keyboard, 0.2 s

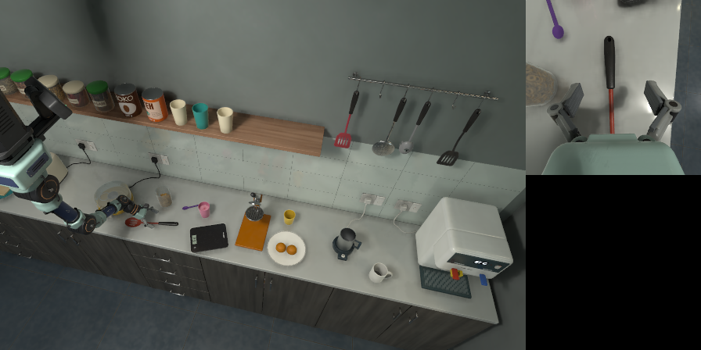R -608 1677 1084, 70 71 -2, -3 0 -100, 96. Base. Camera 2596, 2 75 66, 100 -3 0

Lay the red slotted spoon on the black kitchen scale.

-
